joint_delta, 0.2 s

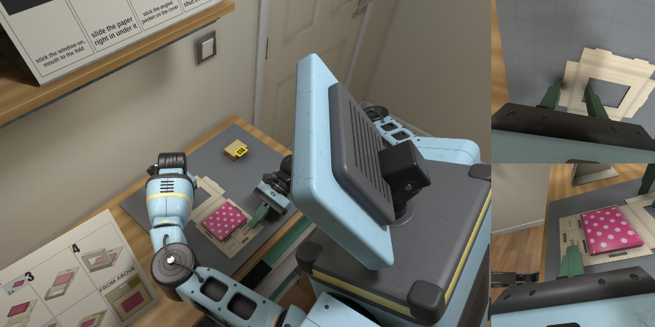R joints 87 47 -86 120 -96 27 -23, 409 -11 29, 9 86 -51, 100 -10 0, 0. L joints 107 12 -85 60 81 -88 42, 618 83 24, 1 0 -100, -10 -99 0, 45. Torso joints 413. Base. Camera 90 478 990, 38 -52 -76, -79 -61 3

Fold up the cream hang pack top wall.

R500495493492491510507500 L500512500526491510514494 B500500500
